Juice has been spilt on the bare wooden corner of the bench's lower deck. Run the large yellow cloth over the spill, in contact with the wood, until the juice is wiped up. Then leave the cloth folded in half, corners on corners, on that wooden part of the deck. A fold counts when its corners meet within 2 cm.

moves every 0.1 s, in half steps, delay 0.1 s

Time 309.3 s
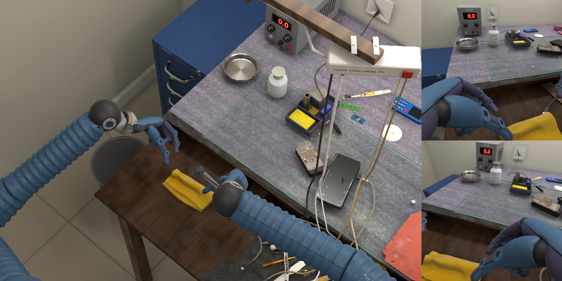C556 R496905480451582530570517569020t517516644i515566642m506535577r491531571e601851369 L460905510547576454446483417020t517484645i515434642m506465577r491469571e330909448

R506446432e528472467 L434444493
R507450440e520474474 L441450495
R505460451e515480479 L453460496
R502474468e508490490 L470474498
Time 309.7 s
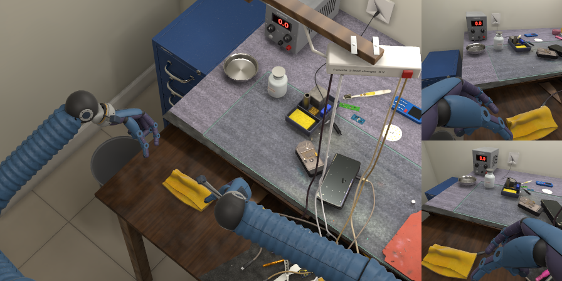C556 R497896468451582530570517569020t517516644i515566642m506535577r491531571e606846362 L448896509547576454446483417020t517484645i515434642m506465577r491469571e325906444

R502486485e501496498
hold
hold
hold
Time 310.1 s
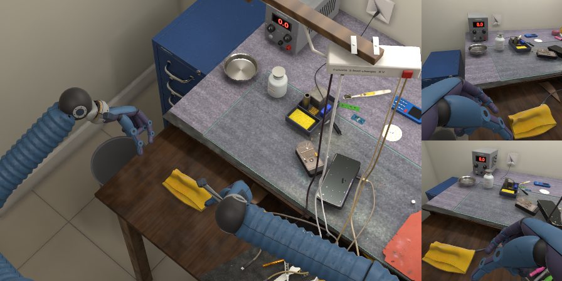C556 R497895466451582530570517569020t517516644i515566642m506535577r491531571e607845361 L447895509547575454446483418020t517484645i515434642m506465577r491469571e324906443

L512512492502502499500t498499500i500502500m500501503
L526530489t498496500i500505500
L539548485503502497500i500505500
L550558484503502497500i500504500
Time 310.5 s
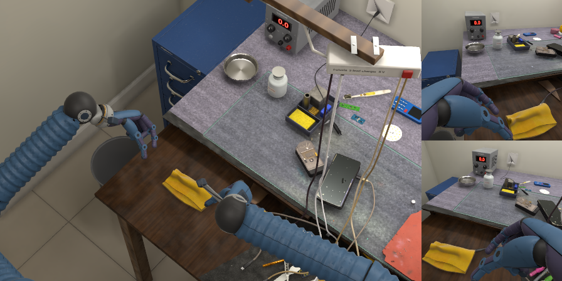C556 R497894466451582530570517569020t517516644i515566642m506535577r491531571e607845361 L451901508547576454445484418015t516482645i515438642m506465578r491469571e326909443

L554562483505504496500t499496500
L549560482505504496500
L539554485505502496500i500504499m501501501r500500499
L526544489505502496500t498500500i499500500m501501502r501500500
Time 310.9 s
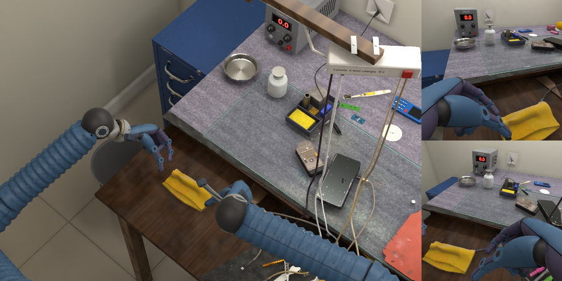C556 R497895466451582530570517569020t517516644i515566642m506535577r491531571e607845361 L461915505547576455442488419012t517480645i515440642m506465578r491469570e330916442

R499496498 L514534492505502496500i499500500r501500500
L507528494505502496500t498497500i500503499m500501500r500500498
L505526495503502497500m500500498r499500497
L503526497503502497500m500500497r499500496
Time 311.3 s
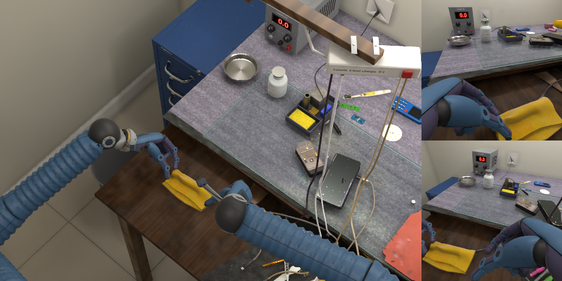C556 R497894467451582530570517569020t517516644i515566642m506535577r491531571e607845362 L464922504548576457441492420010t517479645i515443641m506465577r491469568e331921439

L501526498503502497500t498501500i500497501m500501503r500500502
L499524496503502497500t499499500
L499514496m500500503
L499502498502500499500t499500500i500502500m500500502
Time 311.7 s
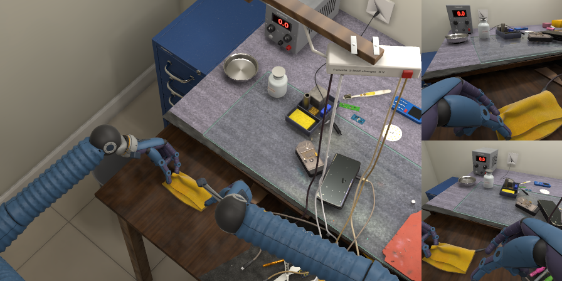C556 R497895467451582530570517569020t517516644i515566642m506535577r491531571e607845362 L464927504549576457439495421011t517479645i515441642m506465578r491469570e331924436

Lt498495500i500507498m501500500r500500499
L501496498t499489500i501512496m501500496r500500496
Lt499487500i501511496
Lt498492499i500506498m500500496r500500496
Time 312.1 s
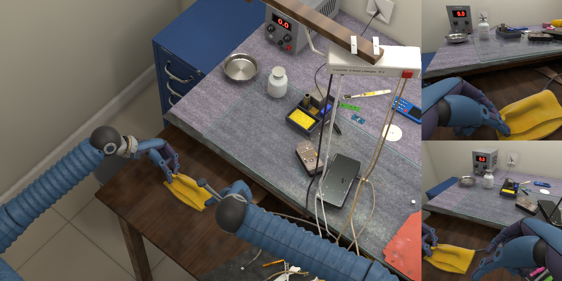C556 R497895467451582530570517569020t517516644i515566642m506535577r491531571e607845362 L464927504549576458440495421000t518472645i516450639m507464576r491469567e331924436

Lt498497499i500502500m500500496r500499496
Lt498499500i500500501m500500497r500499498
L502496499t498505500i500492502m500501501r500500502
L502496501t498513500i499484502m500502505r500501506
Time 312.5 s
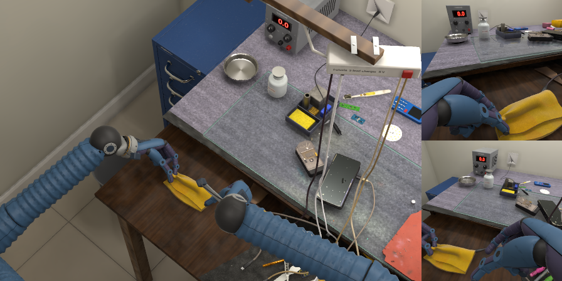C556 R497895467451582530570517569020t517516644i515566642m506535577r491531571e607845362 L464927504549576458440495421002t517473645i516447641m506464575r491468565e331924436

L503496503t498515499i499482501r500501506
L505496503t498512499i499486501m500501504
L505498503t498507499i500491500
Lt499502500i500494500
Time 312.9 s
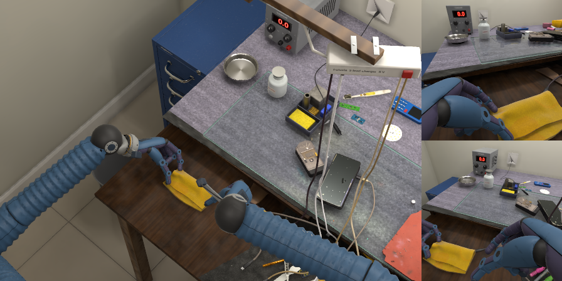C556 R497895467451582530570517569020t517516644i515566642m506535577r491531571e607845362 L465927505549576458439495421026t516488644i515428642m506466579r491469570e332924437

Lt499500500i500497500
Lt499496501i500504500
Lt499489501i501512498m501500498r500499497
Lt499482501i501518496m501500496r500500496
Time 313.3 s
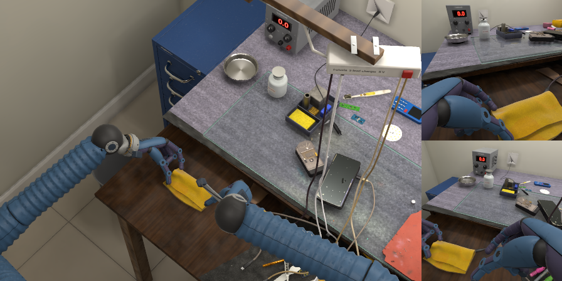C556 R497894467451582530570517569020t517516644i515566642m506535577r491531571e607845362 L465927505549576458440495421020t517484645i515431641m506466578r491469570e332924437

Lt499484500i501515496r500500496
Lt498491500i500507499m500500496r500499496
Lt498496499i500501501m500500496r500499496
Lt498499499i499499502m500500496r500499497
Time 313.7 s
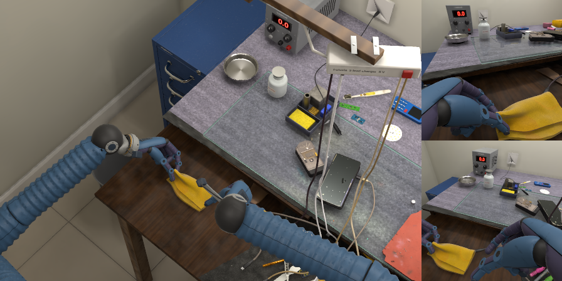C556 R497894467451582530570517569020t517516644i515566642m506535577r491531571e607845362 L465927505549576458440495421003t517472645i516444639m506464575r491468564e332924437

Lt498500499i499499502m501500496r500499497
Lr500498498
Lm500501497r500499500
L501494498m500502499r500501503
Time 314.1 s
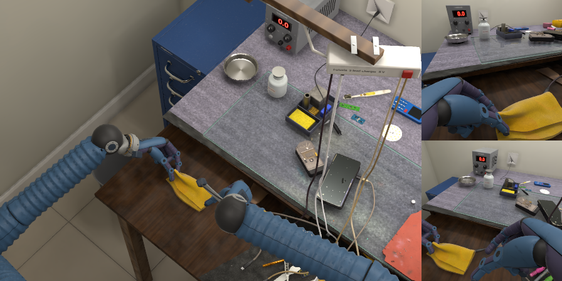C556 R497895467451582530570517569020t517516644i515566642m506535577r491531571e607845362 L465927505549576458440495421005t517473645i515443641m507463573r491466561e332924437

L499482498i500499501m500502501r500501504
L498466499t498500500m500502502r500501504
L494450500m500502502
L488442501m500501502r500501502
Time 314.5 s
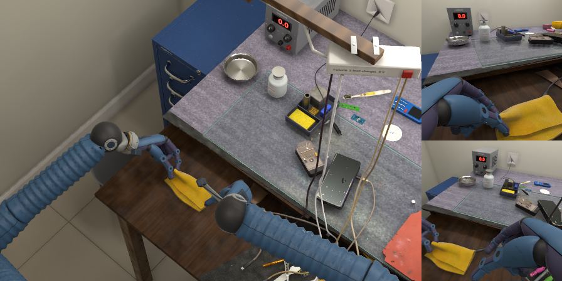C556 R497895467451582530570517569020t517516644i515566642m506535577r491531571e607845362 L464922506549576458440495420006t516474645i515442642m506465575r491467566e332921439

L474438503m500501502r500501502e492482510
L460436505t499504500i500497500m500501505r500501504
L451436503t499508500i500494500
L447436504t499510499i500491500
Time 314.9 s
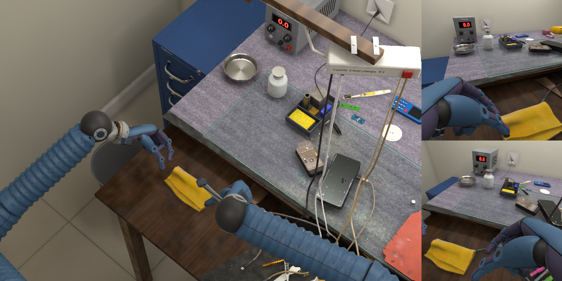C556 R497894467451582530570517569020t517516644i515566642m506535577r491531571e607845362 L457909507549576458440495420011t516478645i515439642m506466578r491469570e328917440

L453446502t499509499i500491500
L463458502
L479474499
hold
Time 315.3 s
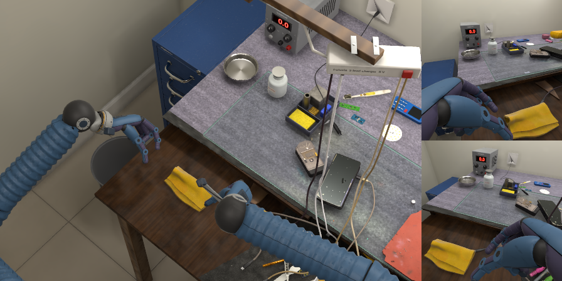C556 R497894467451582530570517569020t517516644i515566642m506535577r491531571e607845362 L449901508549576458440495420022t516485644i515430642m506466579r491469570e325914439

hold
hold
L508512490
L517528479
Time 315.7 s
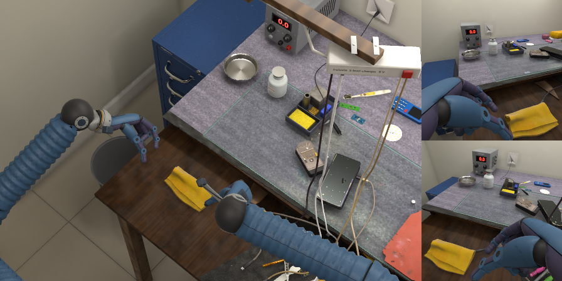C556 R497894467451582530570517569020t517516644i515566642m506535577r491531571e607845362 L449902507549576458440495420022t516485644i515430642m506466579r491469570e325914439

L529546469
L534558464
L530558465
L525552470
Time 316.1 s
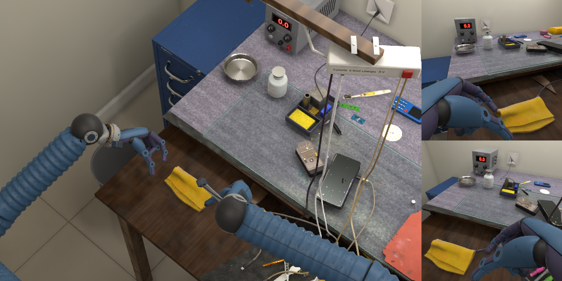C556 R497895467451582530570517569020t517516644i515566642m506535577r491531571e607845362 L456914501549576458439495421022t516485644i515430642m506466579r491469570e326920434

L516538481
L509530487
L504526493
L503526495
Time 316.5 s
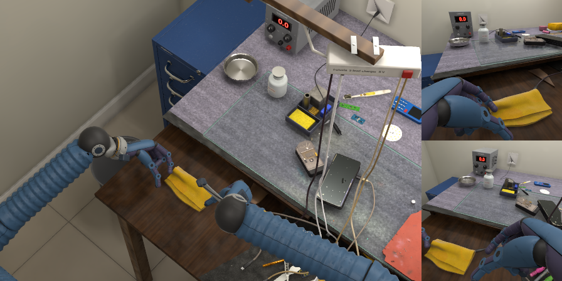C556 R497894467451582530570517569020t517516644i515566642m506535577r491531571e607845362 L458922498549576458440495421022t516485644i515430642m506466579r491469570e327924431

L503526495
L501524496
L499516498
L499504498
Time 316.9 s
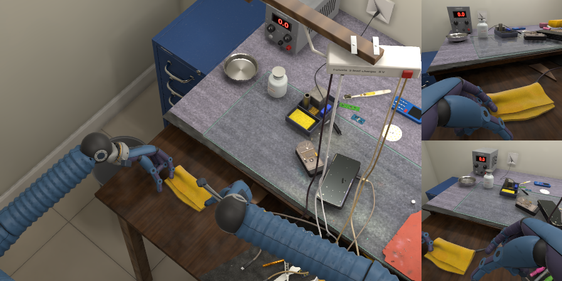C556 R497895467451582530570517569020t517516644i515566642m506535577r491531571e607845362 L458927498549576458439495421022t516485644i515430642m506466579r491469570e327926429

L496498495
L494496491
L492498488
L492498486i499500501
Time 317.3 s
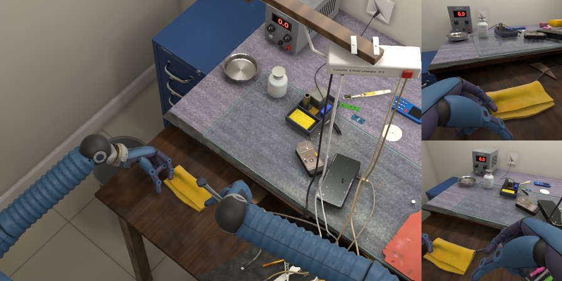C556 R497895467451582530570517569020t517516644i515566642m506535577r491531571e607845362 L457928497549576458440495420022t516485644i515429642m506466579r491469570e326927428

L492496488
L494492491i499501500
L496480495
L498464499
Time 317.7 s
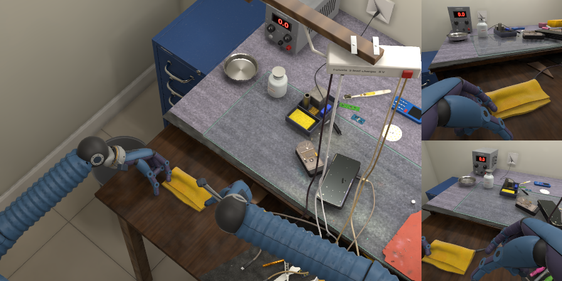C556 R497895467451582530570517569020t517516644i515566642m506535577r491531571e607845362 L456926495549576458440495420022t516485644i515429642m506466579r491469570e325926427

L495450504
L490444509
L484436519
L479432529i501500500
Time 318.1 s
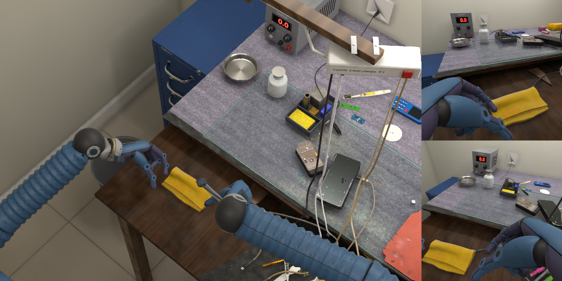C556 R497894467451582530570517569020t517516644i515566642m506535577r491531571e607845362 L454917497549576458440495420022t516485644i514430642m506466579r491469570e324923430

L475430536
L473432538
L477444531
L483458521
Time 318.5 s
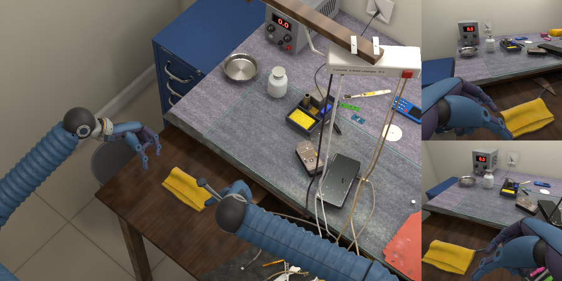C556 R497895467451582530570517569020t517516644i515566642m506535577r491531571e607845362 L449903506549576458440495420022t516485644i515430642m506466579r491469570e324914437

L492474510
hold
L499496498
hold
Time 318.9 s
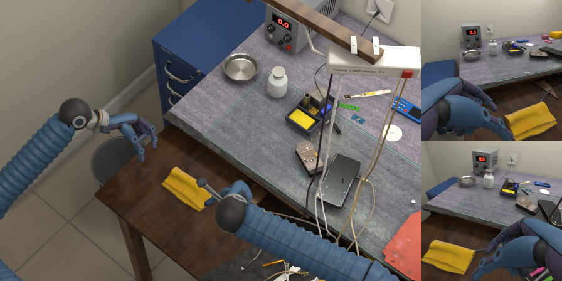C556 R497895467451582530570517569020t517516644i515566642m506535577r491531571e607845362 L448900507549576458440495421022t516485644i515430642m506466579r491469570e324913438

hold
hold
hold
hold
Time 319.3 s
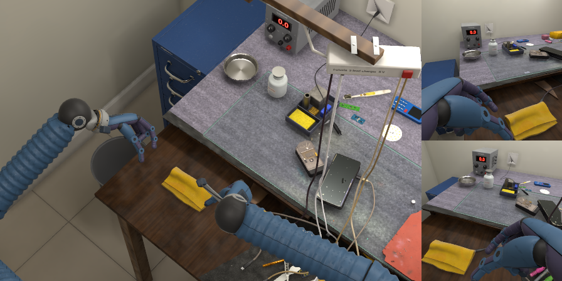C556 R497894467451582530570517569020t517516644i515566642m506535577r491531571e607845362 L447900507549576458440495421022t516485644i515430642m506466579r491469570e324913438

hold
hold
hold
hold
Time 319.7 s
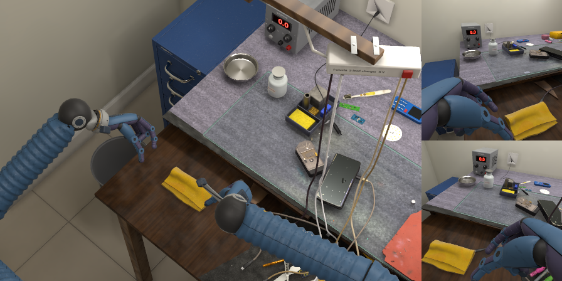C556 R497894467451582530570517569020t517516644i515566642m506535577r491531571e607845362 L447900507549576458440495421022t516485644i515430642m506466579r491469570e324913438

hold
hold
hold
hold
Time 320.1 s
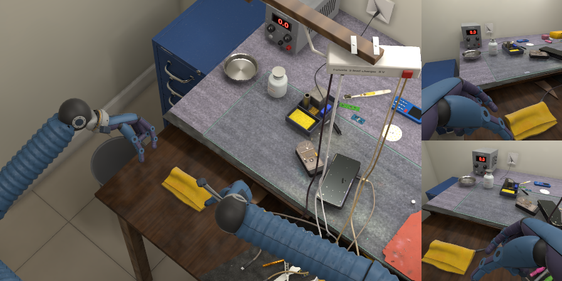C556 R497894467451582530570517569020t517516644i515566642m506535577r491531571e607845362 L447900507549576458440495421022t516485644i515430642m506466579r491469570e324913438

hold
hold
hold
hold
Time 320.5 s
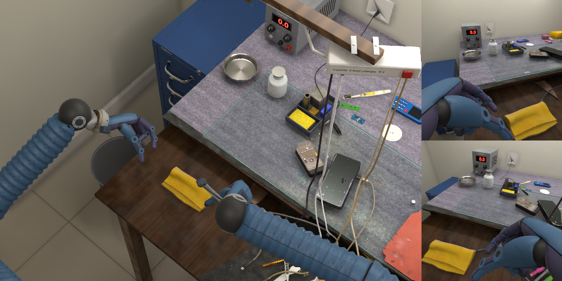C556 R497895467451582530570517569020t517516644i515566642m506535577r491531571e607845362 L447900507549576458440495421022t516485644i515430642m506466579r491469570e324913438

done
